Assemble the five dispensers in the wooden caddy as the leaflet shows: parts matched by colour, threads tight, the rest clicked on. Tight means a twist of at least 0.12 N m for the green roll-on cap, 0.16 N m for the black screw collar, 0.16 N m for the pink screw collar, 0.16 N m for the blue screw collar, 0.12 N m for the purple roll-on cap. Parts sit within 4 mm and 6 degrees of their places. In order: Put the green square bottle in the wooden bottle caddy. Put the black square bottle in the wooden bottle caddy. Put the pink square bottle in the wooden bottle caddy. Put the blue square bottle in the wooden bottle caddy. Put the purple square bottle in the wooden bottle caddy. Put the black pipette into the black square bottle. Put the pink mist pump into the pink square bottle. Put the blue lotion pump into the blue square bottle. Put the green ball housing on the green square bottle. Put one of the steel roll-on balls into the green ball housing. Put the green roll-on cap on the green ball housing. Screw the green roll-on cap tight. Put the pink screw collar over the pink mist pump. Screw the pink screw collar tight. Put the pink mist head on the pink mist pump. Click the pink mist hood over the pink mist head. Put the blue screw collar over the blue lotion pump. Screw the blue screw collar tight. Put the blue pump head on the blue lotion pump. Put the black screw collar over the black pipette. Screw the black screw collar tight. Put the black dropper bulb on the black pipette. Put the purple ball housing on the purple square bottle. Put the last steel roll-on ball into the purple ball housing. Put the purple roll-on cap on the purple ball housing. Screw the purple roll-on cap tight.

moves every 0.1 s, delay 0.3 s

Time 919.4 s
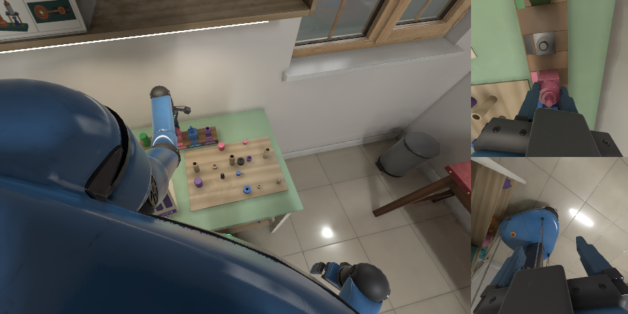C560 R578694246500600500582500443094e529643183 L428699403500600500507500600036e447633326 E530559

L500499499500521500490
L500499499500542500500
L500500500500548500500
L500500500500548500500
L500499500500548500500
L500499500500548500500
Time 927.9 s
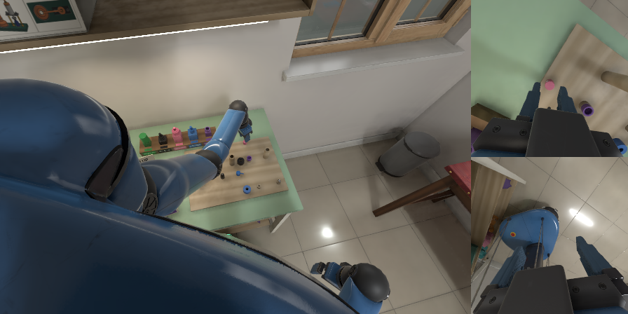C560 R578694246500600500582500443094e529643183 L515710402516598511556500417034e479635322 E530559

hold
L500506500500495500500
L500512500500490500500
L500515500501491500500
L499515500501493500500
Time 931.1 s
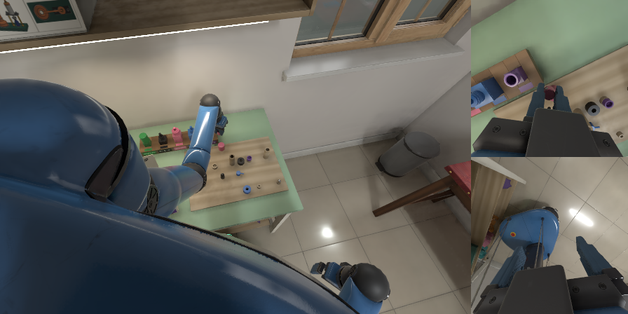C560 R578694246500600500582500442094e529643183 L477697403507598517593499464020e466642313 E530559

L451485501500482501500
L451484502501483500500
L451484502501484500500
L453487501501486500500
L457490501501488501500
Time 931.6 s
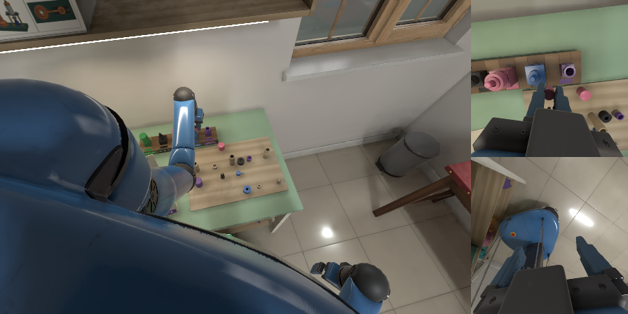C560 R578694246500600500582500443094e529643183 L453690404501598519600500495020e459642314 E530559

L466497500501491501500
L476503500500494500500
L487506500500497500500
L495505501
L499503500500499501500
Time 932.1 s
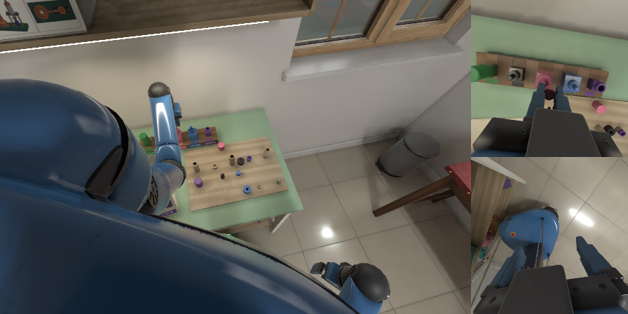C560 R578694246500600500582500442094e529643183 L430685404497598520598500518020e451640316 E530559

hold
hold
hold
L501501500
L501503499500500499500
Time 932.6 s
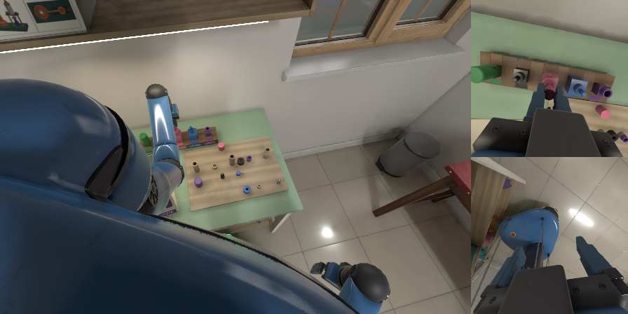C560 R578694246500600500582500443094e529643183 L428687404495598520598501520020e450640316 E530559

L501505499
L501505499
L501505500
L500505500
L500506500
L500508499500500500500
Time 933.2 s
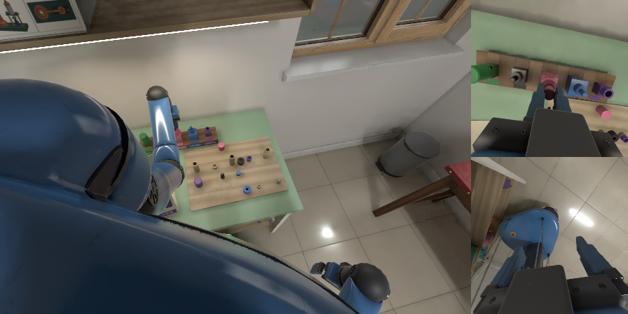C560 R578694246500600500582500443094e529643183 L428689404496598520598500520020e450640316 E530559

L500509500
L500509500
hold
hold
L500503499
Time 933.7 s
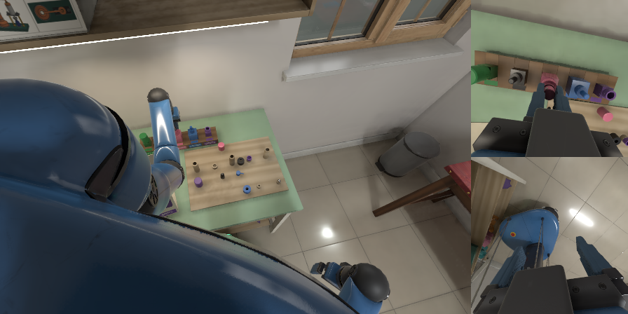C560 R578694246500600500582500443094e529643183 L428691405496598521598500520020e450641316 E530559

L500500500500500500515
L500500500500500500511
hold
hold
hold
hold
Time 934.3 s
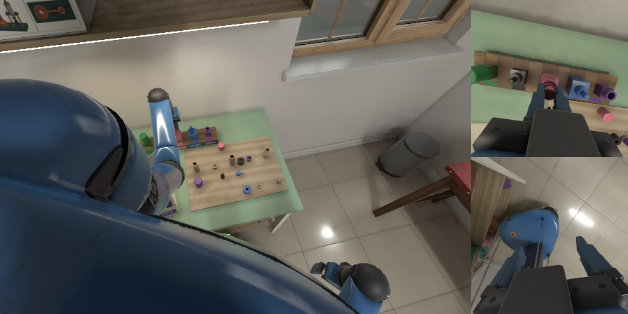C560 R578694246500600500582500442094e529643183 L428691404496598521598500520020e450641315 E530559

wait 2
L501490500499500500514
L504481499
L515481497498500499500
L527489495497500499500
L539501493496500499500
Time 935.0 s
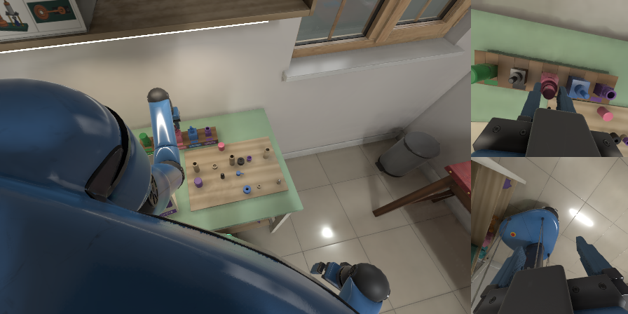C560 R578694246500600500582500442094e529643183 L428690404496598520598500520031e450641315 E530559

L547512491495500499500
L550517491495501499500
L551519490494501499500
L551519490494500499500
L550519491494500498500
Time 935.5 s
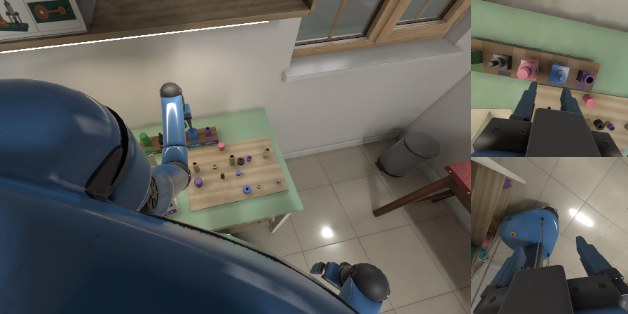C560 R578694246500600500582500443094e529643183 L445687401497599515598500521045e456642314 E530559

L548519491495500498500
L545520492496500499500
L535520493497500499500
L522519495498500499500
L511514498498500499500
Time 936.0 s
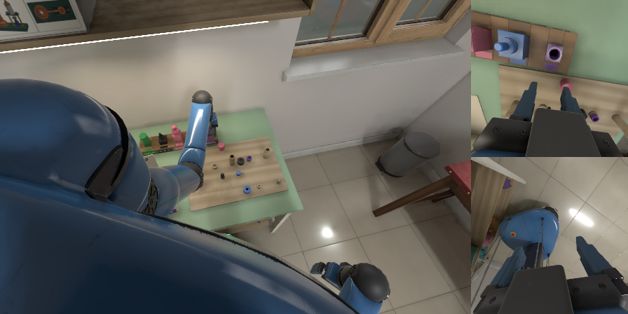C560 R578694246500600500582500443094e529643183 L473698396499600504598500520045e466642314 E530559

L504508500
hold
hold
hold
L500506499
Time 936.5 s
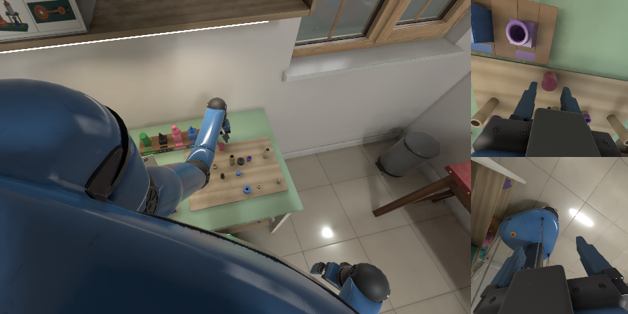C560 R578694246500600500582500443094e529643183 L484707394500600499598500520045e470641316 E530559

L500513498501500500500
L500518499
L500520500
L500516500
L500510500
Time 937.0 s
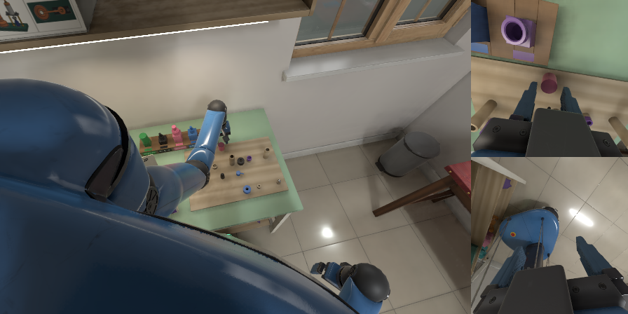C560 R578694246500600500582500442094e529643183 L484710393500600500598500520045e470641316 E530559

L500506500
L500504499
hold
hold
L500500500500500500482
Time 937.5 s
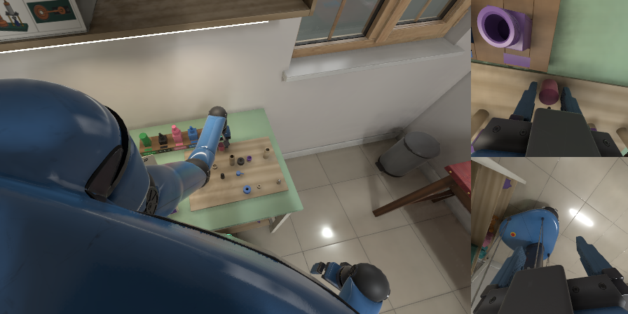C560 R578694246500600500582500442094e529643183 L484717393500600500598500520045e470640317 E530559

hold
hold
hold
hold
L500499500500500500492
hold
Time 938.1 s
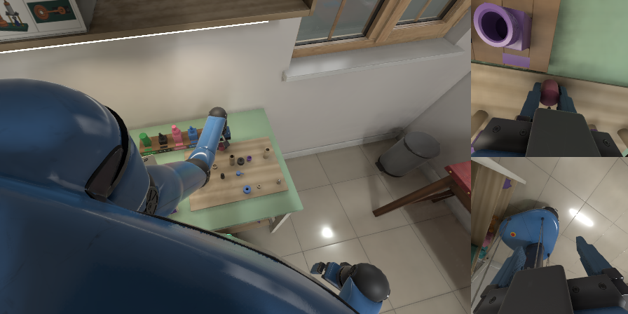C560 R578694246500600500582500442094e529643183 L484718393500600500598500520032e470640317 E530559

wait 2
L499492500
L497482500
L490471501
L482464503
L473465505
L465469506
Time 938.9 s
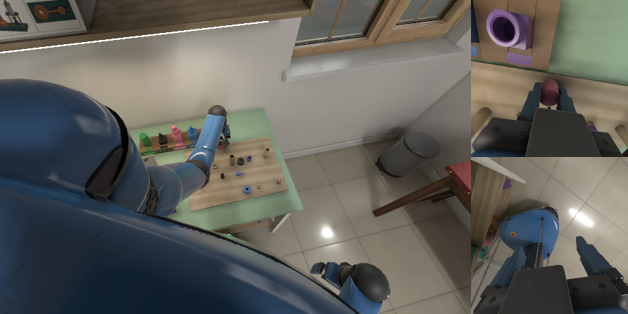C560 R578694246500600500582500443094e529643183 L484714393500600500598500520032e470641316 E530559

L459473508
L457477508
L456479508
L456479508
L456479508
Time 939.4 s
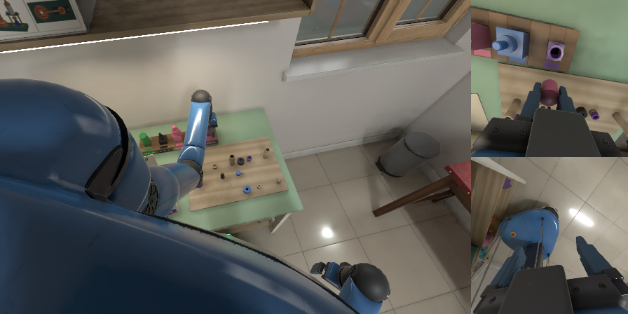C560 R578694246500600500582500443094e529643183 L467696396501600500598499520032e464641316 E530559

L456479508
L458482507
L462486506
L470493505
L479500504
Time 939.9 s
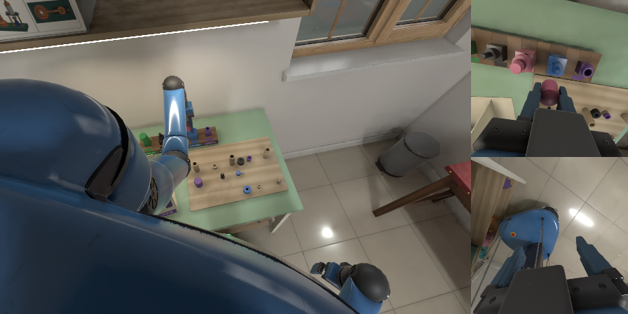C560 R578694246500600500582500442094e529643183 L443684401500600500598500520032e454637322 E530559

L489504502
L496504501
L499502500
hold
hold
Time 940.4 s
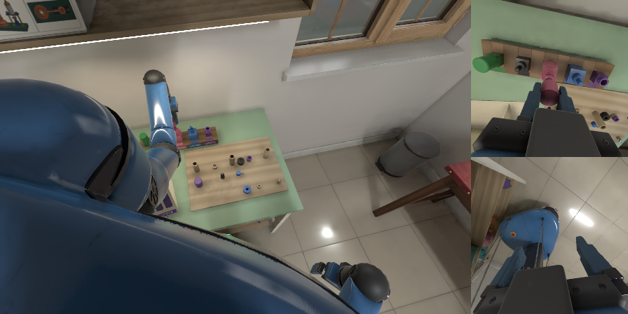C560 R578694246500600500582500442094e529643183 L429682403500600500598500520032e448633326 E530559

L500501500
L500504499
L500505499
L500505500
L500505500
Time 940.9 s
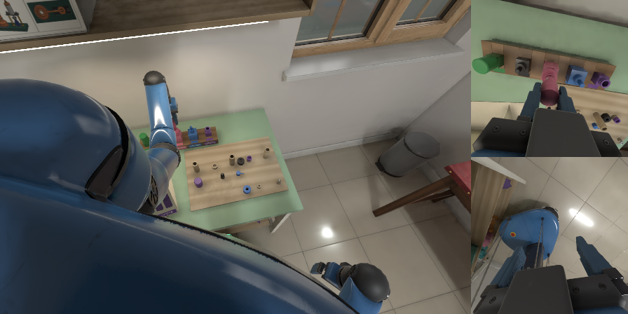C560 R578694246500600500582500443094e529643183 L428683403500600500598500520032e448633326 E530559

L500505500
L500506500
L500506500
L500505500
L500505500
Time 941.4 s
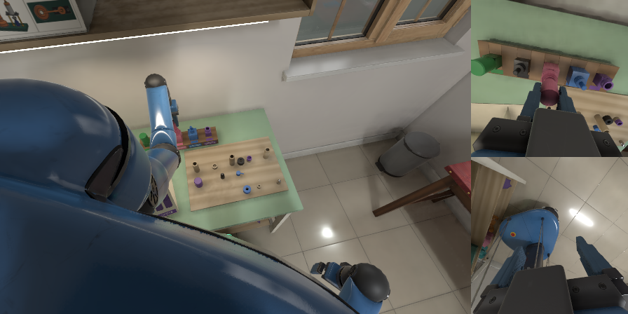C560 R578694246500600500582500442094e529643183 L428687403500600500598500520032e448633326 E530559

L500505499
L500505500
L500505500
L500505500
L500505499
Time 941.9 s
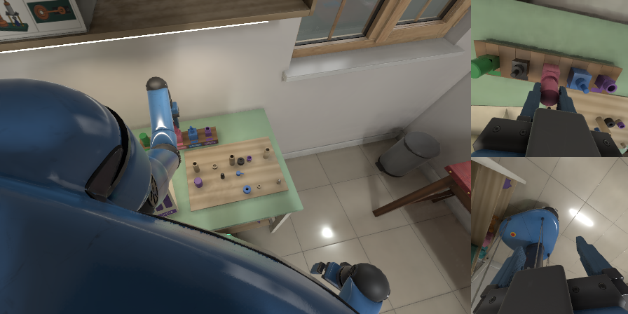C560 R578694246500600500582500442094e529643183 L428689403500600500598500520032e448633326 E530559

L500505500
L500505500
L500505500
L500505499
hold
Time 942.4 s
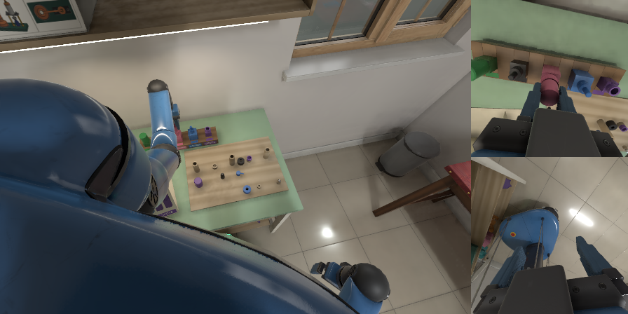C560 R578694246500600500582500443094e529643183 L428692403500600500598500520032e448633326 E530559

hold
L500503500
L500501499500500500514
L500500499500500500511
hold
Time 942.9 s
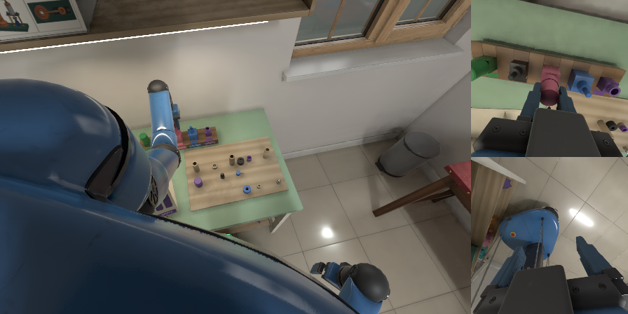C560 R578694246500600500582500443094e529643183 L428692404500600500598500520032e447633326 E530559

hold
hold
hold
L500490500
L501480500500500500505
L506476496
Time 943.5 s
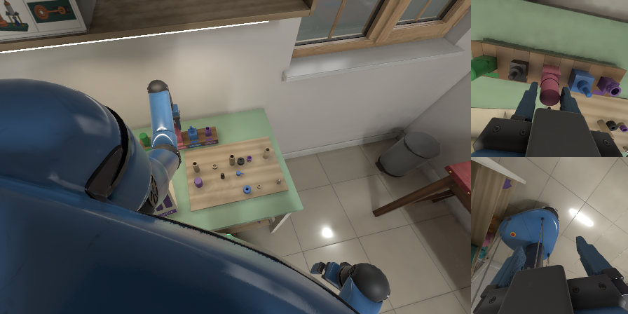C560 R578694246500600500582500443094e529643183 L428692403500600500598500520043e448633326 E530559

L513478490
L524488481
L534499474
L539508470
L540512469
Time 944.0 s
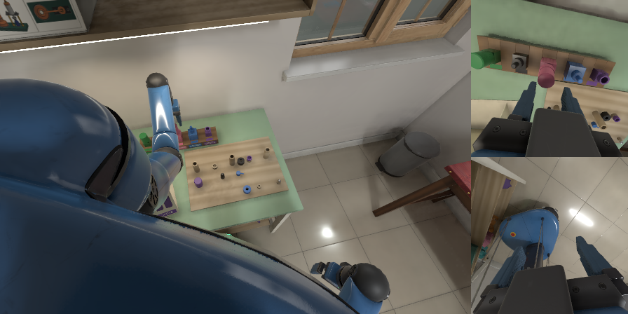C560 R578694246500600500582500442094e529643183 L432682400500600501598500520048e449635324 E530559

L540514468
L541515468
L540515469
L540514468
L541514468
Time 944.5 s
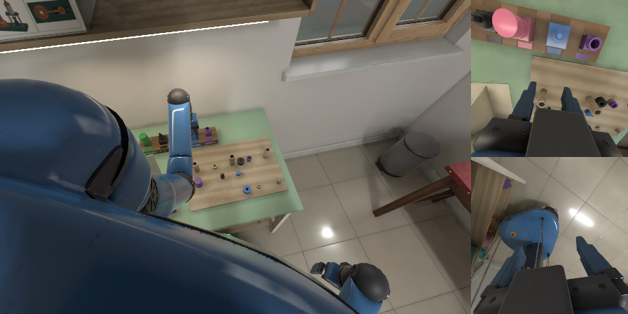C560 R578694246500600500582500443094e529643183 L454687383499600501598500520048e458646307 E530559

L541514469
L540514469
L540514469
L540514468
L540514468
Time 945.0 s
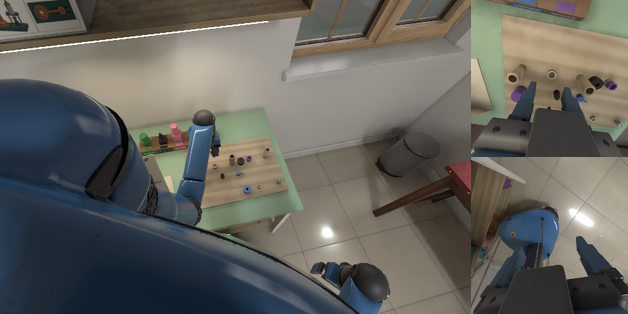C560 R578694246500600500582500443094e529643183 L479696364500600501598500520048e465652286 E530559

L540514469
L540514469
L539513470
L536513472
L529512478
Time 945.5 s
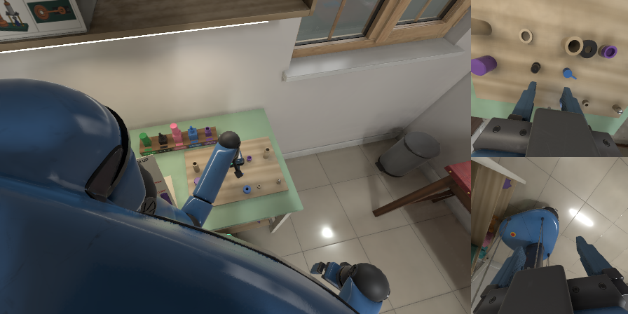C560 R578694246500600500582500443094e529643183 L499703348500600501598500520048e465653277 E530559

L522511484
L513509491
L506506496
hold
hold
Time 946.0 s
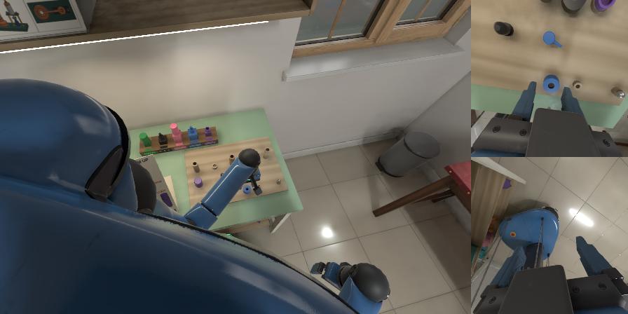C560 R578694246500600500582500443094e529643183 L515710335500600501598500520048e464653274 E530559

L500500500
hold
L500501500
L500506500
L500511500
L499514500
L500516501
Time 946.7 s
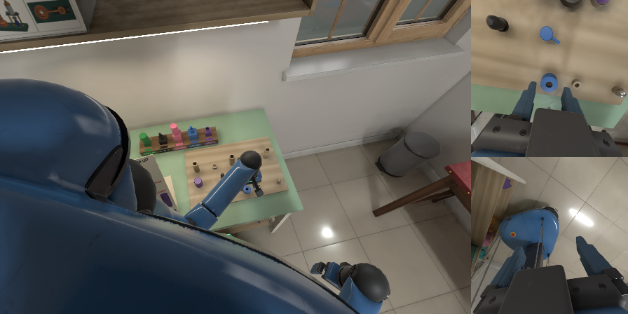C560 R578694246500600500582500442094e529643183 L516711335500600500598500520048e464653274 E530559

L500513500
L500508500
L500505500
L500503500
hold
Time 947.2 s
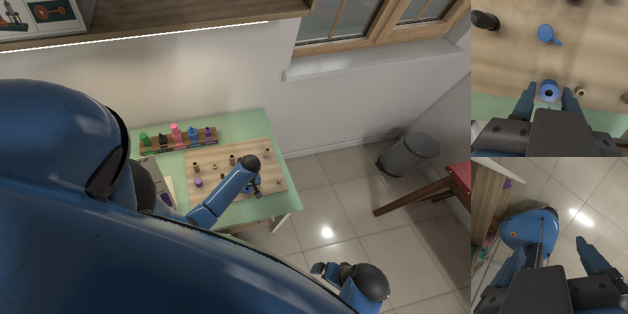C560 R578694246500600500582500442094e529643183 L516718335500600500598500520048e464653274 E530559

L500500500499500501500
L500499500499500501482
L500499500500500500500
L500500500
hold
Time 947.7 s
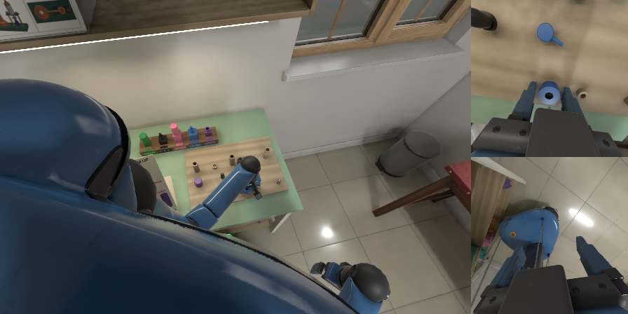C560 R578694246500600500582500443094e529643183 L516720335500600500598500520048e465653274 E530559

hold
hold
hold
hold
L499490501500497500490
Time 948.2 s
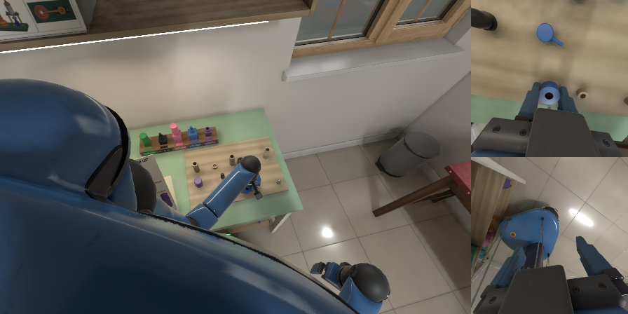C560 R578694246500600500582500442094e529643183 L516720335500600500598500520036e465653274 E530559

L497480503500493500500
L489474512500485500500
L480472521500478500500
L473476529500472500500
L469483533500469501500
L468488533500468501500
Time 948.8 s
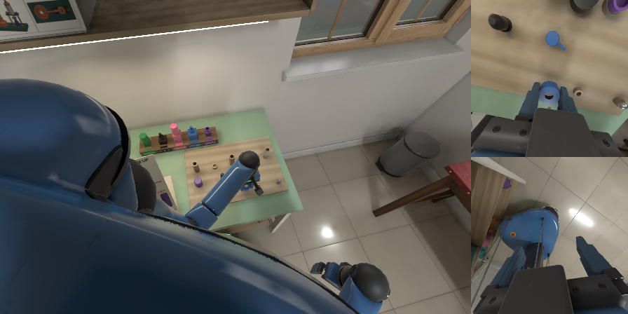C560 R578694246500600500582500443094e529643183 L513713337500600500595500532035e465653274 E530559

L469489532500467501500
L471490530500467501500
L472490530500467501500
L473490529500467501500
L473490528501467501500
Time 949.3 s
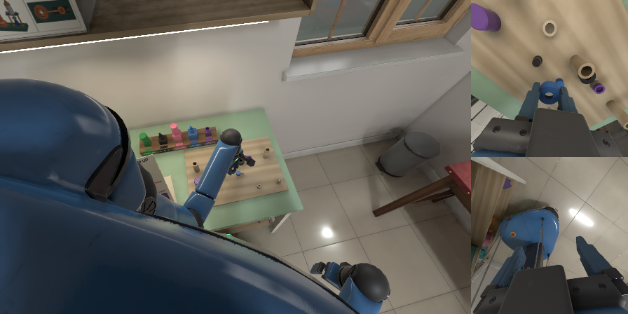C560 R578694246500600500582500442094e529643183 L497703354501600499561500579035e466652281 E530559

L473490528501468501500
L474490528500468501500
L474490528500467500500
L473490529500467500500
L472489529500468501500
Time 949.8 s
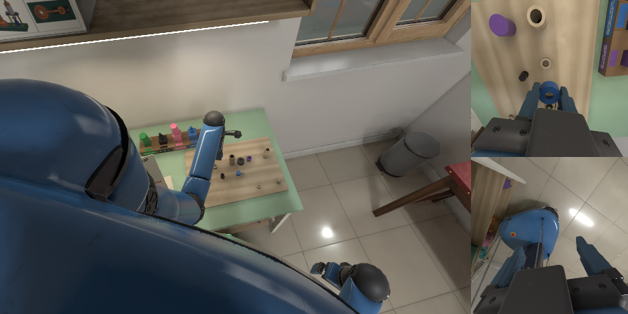C560 R578694246500600500582500442094e529643183 L482698371500600500502500600035e466650293 E530559

L471489530500468501500
L470489532501467501500
L469488533501468501500
L468489533500470500500
L469491533500472500500
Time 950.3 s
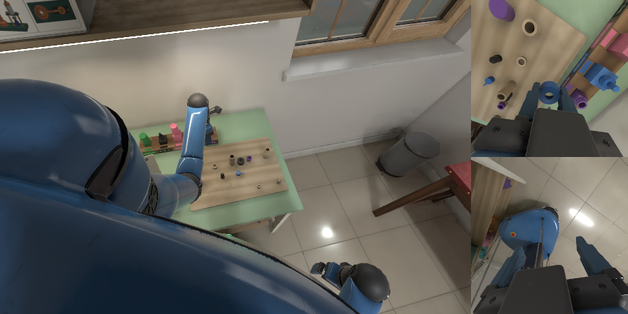C560 R578694246500600500582500442094e529643183 L466692387500600499442501582035e463645308 E530559

L474497527501478501500
L481503519501485501500
L491506510501492500500
L497505503500496500500
L500503500
